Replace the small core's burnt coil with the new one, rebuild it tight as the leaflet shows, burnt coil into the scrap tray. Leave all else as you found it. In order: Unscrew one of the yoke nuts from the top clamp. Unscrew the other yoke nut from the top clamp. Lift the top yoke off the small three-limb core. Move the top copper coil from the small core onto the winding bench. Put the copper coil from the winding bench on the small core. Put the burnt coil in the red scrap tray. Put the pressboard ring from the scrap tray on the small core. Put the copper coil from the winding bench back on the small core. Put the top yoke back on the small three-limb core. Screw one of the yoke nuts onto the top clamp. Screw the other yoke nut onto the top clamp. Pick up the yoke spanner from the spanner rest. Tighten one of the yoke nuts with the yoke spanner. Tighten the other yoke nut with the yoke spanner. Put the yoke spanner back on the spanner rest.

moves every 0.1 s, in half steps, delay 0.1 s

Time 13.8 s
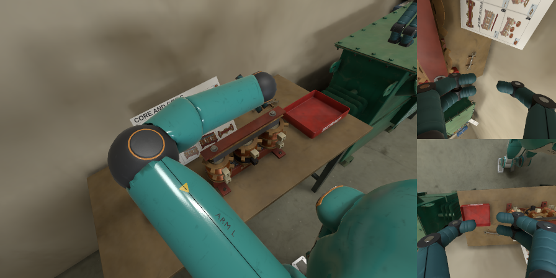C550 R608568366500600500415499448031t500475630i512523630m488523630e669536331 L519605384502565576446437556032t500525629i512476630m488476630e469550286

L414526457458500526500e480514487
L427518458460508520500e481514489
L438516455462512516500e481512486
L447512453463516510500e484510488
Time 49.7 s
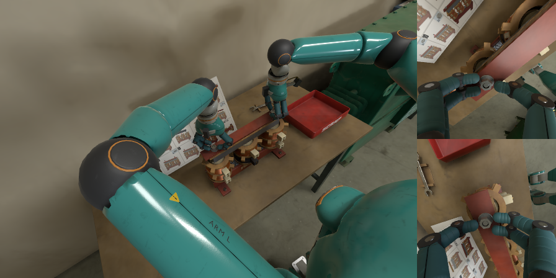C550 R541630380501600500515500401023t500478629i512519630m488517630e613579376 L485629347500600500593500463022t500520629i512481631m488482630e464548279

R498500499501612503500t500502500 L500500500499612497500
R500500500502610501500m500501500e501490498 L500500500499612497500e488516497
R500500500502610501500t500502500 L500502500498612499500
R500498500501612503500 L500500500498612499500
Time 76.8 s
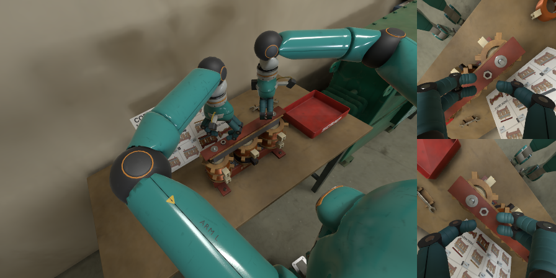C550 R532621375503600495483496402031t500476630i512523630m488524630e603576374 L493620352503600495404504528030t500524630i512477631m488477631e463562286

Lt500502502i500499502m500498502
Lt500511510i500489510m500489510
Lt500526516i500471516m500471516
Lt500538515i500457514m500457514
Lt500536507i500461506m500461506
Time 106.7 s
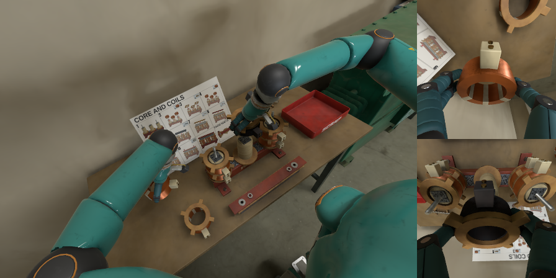C550 R516619363480593531415500447085t500447645i512548646m488551646e597573372 L436638323462593502499501400085t500553645i512452646m488449646e443566251

R584492558500502500500e594500515 L571418537498534499500e514466520
R589500562e599502511 L576430537500532500500e517472527
R589496562e601500503 L579442539500532500500e520474533
R589502562e600502498 L587464542498534499500e521482543
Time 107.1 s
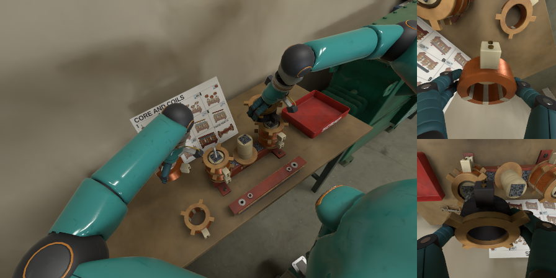C550 R533618376480593531415500447085t500447645i512548646m488551646e616573375 L451622331464593511474501404085t500553645i512452646m488449646e446559255

R586496562e597498491 L591472546501534498500e526486546
R587500560501500498500e592498484 L597486545500534500500e525490555
R589498562e588496479 L598490546500532500500e532490559
R589498562e584494474 L600494547500532500500e537494565
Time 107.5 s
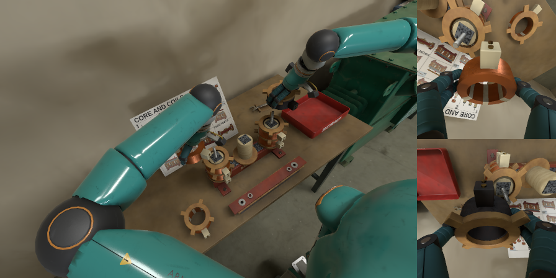C550 R550618387480593531415500447085t500447645i512548646m488551646e637573374 L468617339467593518453501412085t500553645i512452646m488449646e451557266

R589498562e579494471 L600496547501534498500e540496562
R587496560500500500500e571492468 L600494547503534499500e543496559
R588500559e565492467 L600496547500534500500e547500561
R588498559e558490467 L600496547500532500500e549502558
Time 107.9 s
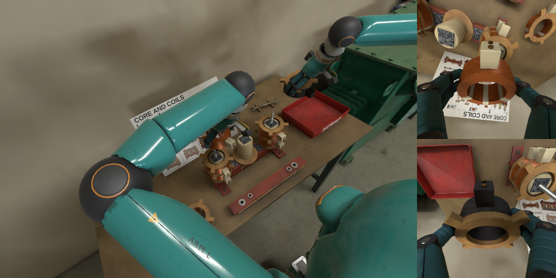C550 R571619403480593532415500447085t500447645i512548646m488551646e654572368 L492616351473593526431500428085t500553645i512452646m488449646e460556279

R588500559e549492469 L593504543501530498500e549504554
R582502557e538494472 L569524533503524499500
R576514551e532496478 L542552519500516500500
R566524545e527500483 L519560507
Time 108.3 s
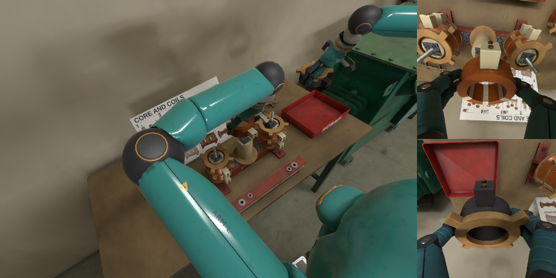C550 R589620416480593532415500447085t500447645i512548646m488551646e665571361 L512619361480593532417501445085t500553645i512452646m488449646e470557291

R555534536498500499500e520504486 L504552500
R544548527e511506493 L500528496
R532562520 L500508496
R522576511
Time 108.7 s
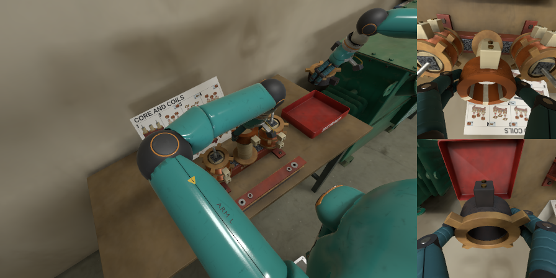C550 R602628425480593531415500447085t500447645i512548646m488551646e669572358 L514630362481593532415500447085t500553645i512452646m488449646e471563294

R513586506
R506596501
R501600498
R499602497
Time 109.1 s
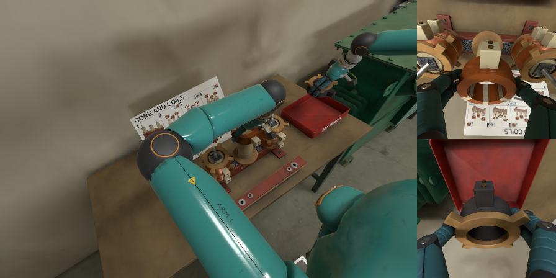C550 R605647427481593531415500447085t500447645i512548646m488551646e669577359 L514630362481593532415500447085t500553645i512452646m488449646e471563294

R498600496
R500588496e484536514
R500574496e487530511
R499550497e488524509
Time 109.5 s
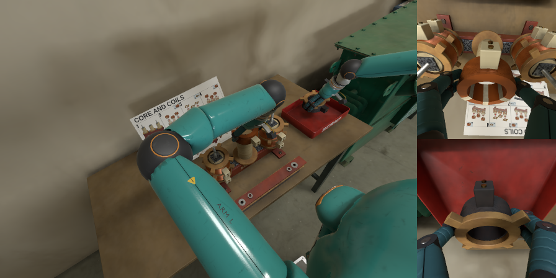C550 R605670427481593531415500447085t500447645i512548646m488551646e666587362 L514630362481593532415500447085t500553645i512452646m488449646e471563294

R499532497
R499520497
R502516497
R500510496
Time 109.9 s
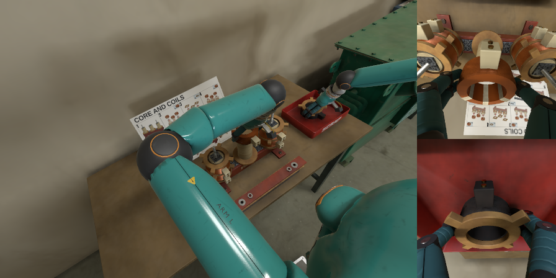C550 R605679427481593532415500448085t500447645i512548646m488551646e664591364 L514630362481593532415500447085t500553645i512452646m488449646e471563294

hold
hold
hold
hold
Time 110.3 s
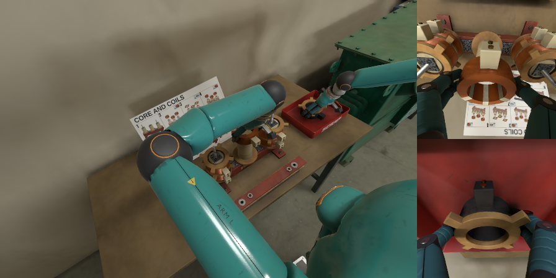C550 R605679427480593532415500448085t500447645i512548646m488551646e665591363 L514630362481593532415501447085t500553645i512452646m488449646e471563294

hold
L500492500
hold
L502492501
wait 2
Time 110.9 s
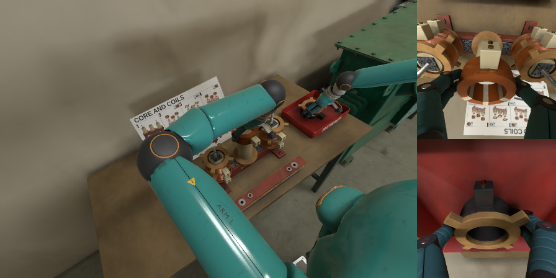C550 R605679427480593532415500448085t500447645i512548646m488551646e665591364 L514630362481593532415501447085t500553645i512452646m488449646e471563294

hold
R501512498t500521499i500484499m500483500 L501514498
Rt500501500i500500501m500500501 L502534497
R501510498t500499500i500501500m500501500 L502540497
Rt500498500i500503500m500503500 L500536500
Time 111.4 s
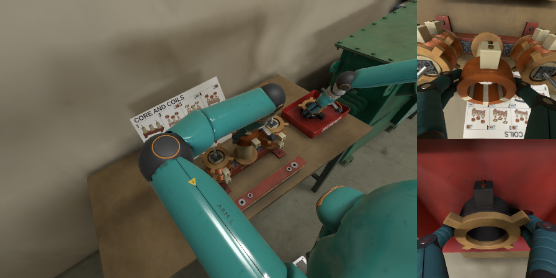C550 R605679427480593532415500448087t500446645i512548646m488552646e664591364 L514634361481593532415500447085t500553645i512452646m488449646e471565295

Rt500497500i500503500m500503500 L500540500
Rt500494500i500509500m500507500 L501548498
R500500496t500489500i500516500m500512500 L501558498
R501500498498500499500t500492500i500517499m500508500 L501564498e504534509
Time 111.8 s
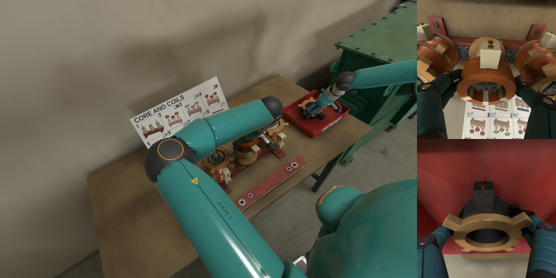C550 R605680427481593532415500448095t500442645i512552646m488556647e664592364 L514644361481593532415500447085t500553645i512452646m488449646e470571296

R501492503493500496500t500496500i500514499 L501562498502502501500e505532508
R500484504486500492500i500504500 L501552498e503528507
R497480505481500489500i500497501 L501538498e502524504
R497482505480502487500i500494501 L501528498e502518504
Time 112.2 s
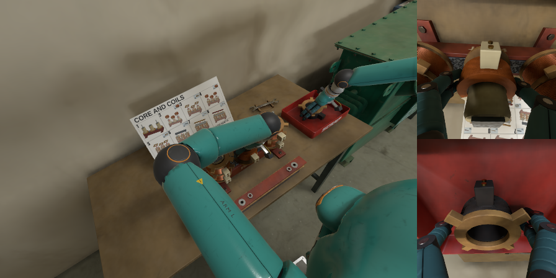C550 R605678427483595527415500448115t500435645i512570646m488564647e662591365 L514657362480593532415500448085t500553645i512452646m488449646e471578298

R496476507481502489500t500501500 L501510498e502506501
R498482503480502487500 Le500502500
R499480506482500487500
R498486503485500491500
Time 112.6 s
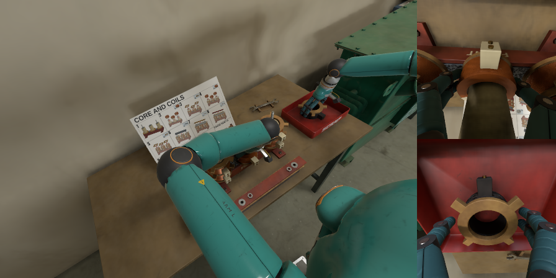C550 R604674428492599513414499449112t500435645i512564647m488564647e655592368 L514661361480593532415500448085t500553645i512452646m488449646e471581299

R497492501491500495500
R500496500
hold
hold
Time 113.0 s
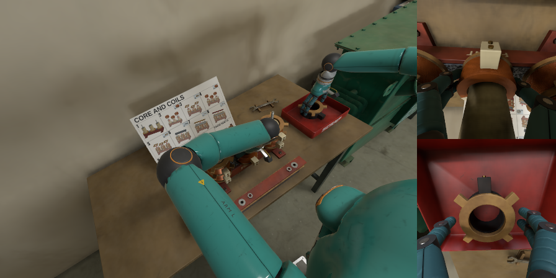C550 R604672428496600505414500448111t500436645i512564647m488564647e651592370 L514661361481593532415501448085t500553645i512452646m488449646e471581299

L501500498
L501502498
R500500500
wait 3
L500496500
hold
hold
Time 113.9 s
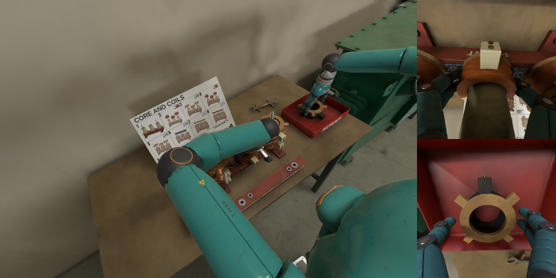C550 R604673428496600505414500448111t500436645i512564647m488564647e651592370 L514661361481593532415501448085t500553645i512452646m488449646e471581299

hold
L501496498
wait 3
Rt500504501i500495500m500495500 L500500500t500471497i500523498m500524498
Lt500492500i500507500m500507500
Rt500504500 Lt500501500i500499500m500499500
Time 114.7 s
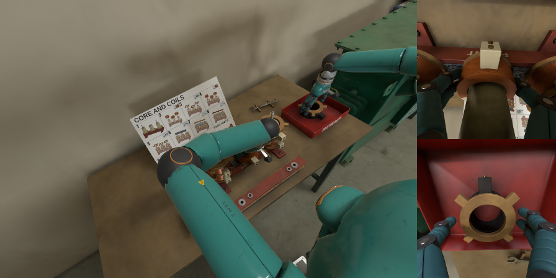C550 R604672428496600506414500448110t500436645i512563647m488563647e651592370 L514661361481593532415501448085t500553645i512452646m488449646e471581299

Ri500495500m500495500 Lt500502500i500498500m500498500
Rt500502500i500495500m500495500 Lt500503500i500497500m500497500
Rt500502500i500495500m500495500 Lt500504500i500495500m500496500
Rt500503500i500495500m500495500 Lt500511500i500486500m500487500
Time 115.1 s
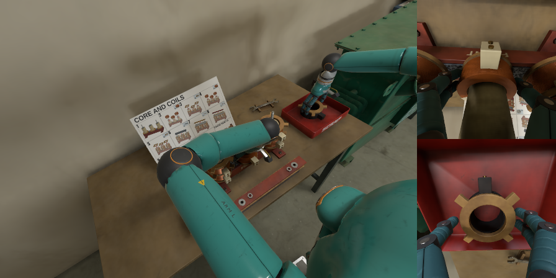C550 R604672428496600506414500448098t500441646i512556647m488556647e651592370 L514661361481593532415501448092t500556645i512449646m488446646e471581299

Rt500503500i500495500m500495500 Lt500509500m500490500
Rt500503500i500495500m500495500 Lt500505500i500492500m500494500
Rt500499500i500495500m500501500
Rt500501500i500499500m500499500
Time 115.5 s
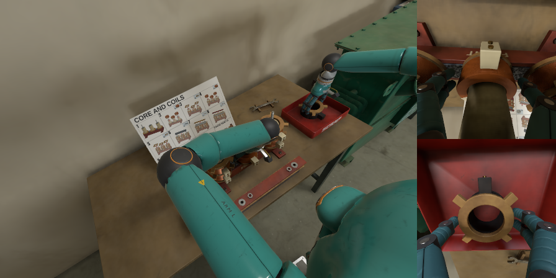C550 R604673428496600505414500448093t500443645i512552647m488553646e651592370 L514661361480593532415500448112t500565645i512437647m488436647e471581299

Rt500508501i500496501m500494501
Rt500515501i500491501m500489501
Rt500518500i500487500m500486500
Rt500517500
Rt500518500i500486500m500485500
hold
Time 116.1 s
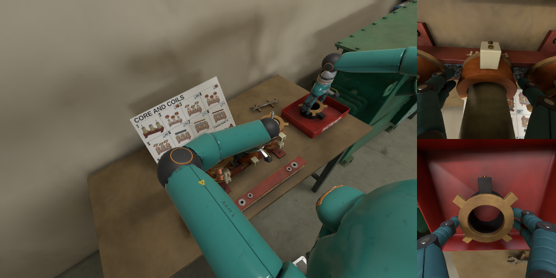C550 R604672428496600506414500448089t500445646i512550647m488552647e651592370 L514661361480593532415500448111t500565645i512437647m488436647e471581299

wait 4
L500502500
hold
hold
L500496500
R500496500 L501474498
R500488500 L500448500
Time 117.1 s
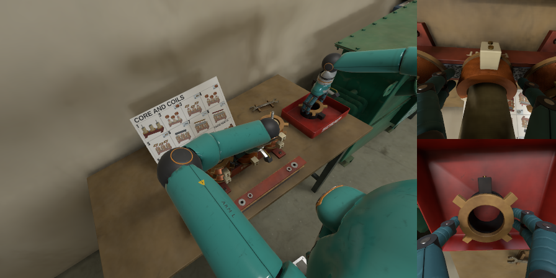C550 R604672428496600506414500448089t500445646i512550647m488552647e651592370 L514661361480593532415500448111t500565645i512437647m488436647e471581299

R500464500 L500422500
R498440499 L500404500498500499500
R493418496 L500392500e498436485
R486408489 L500392500e500436484
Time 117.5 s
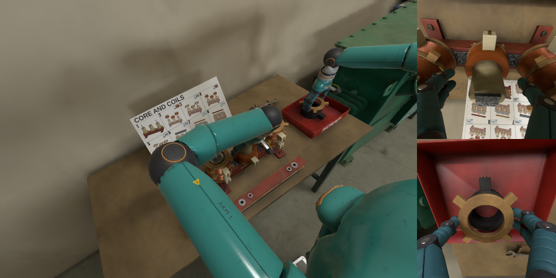C550 R604665428496600506414500448089t500445646i512550647m488552647e652589370 L514646361481593532415501448111t500565645i512437647m488436647e470573296

R470410479 L495398497e500444481
R457416471 L490408489e492450474
R442426460 L473430472
R431436451 L457458452
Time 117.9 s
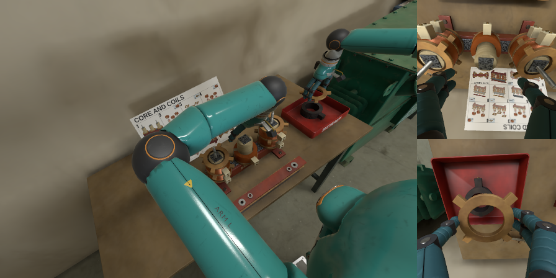C550 R598646424496600506414499448089t500445646i512550647m488552647e653581369 L513624360481593532415501448111t500565645i512437647m488436647e469560292

R425438447 L441478436500498500500
R423440446500500500500 L432494423
R423442446e460476511 L430502419
R423446446500500500500 L430500419
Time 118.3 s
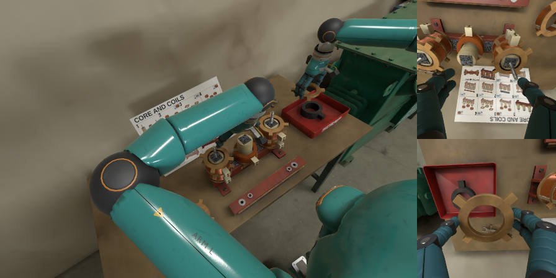C550 R583633413496600505415500448089t500445646i512550647m488552647e648577371 L502618347481593533415501447111t500565645i512437647m488436647e458557278

R421456442 L428500418498500499500e452498398
R417466440500500500500 L428500418e457498390
R415474439 L428500418e466504388
R415486436 L430502419e472508384
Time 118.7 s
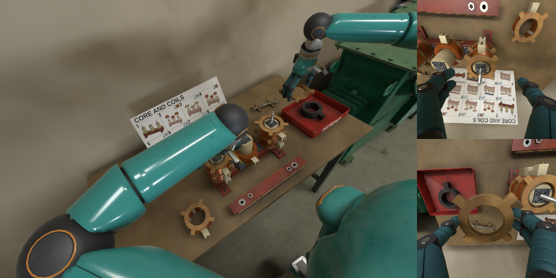C550 R566623401496600506415500448089t500445646i512550647m488552647e637573374 L486618330481593533415501447111t500565645i512437647m488436647e447557256

R412492437 L430502422e483508382
R410496436 L434506424
R411498434499498502500 L440520433
R411498434 L450534444
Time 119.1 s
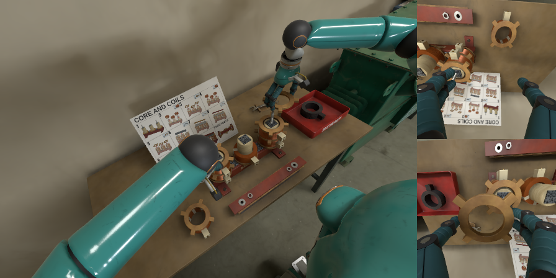C550 R547621387497600505415500448089t500445646i512550647m488552647e621573375 L472619313481593533415501447111t500565645i512437647m488436647e443559231

R411498434e415492490 L465552457
R411500434 L476570471498500499500
R413502435502500501500 L486586484
R417508440 L494598491
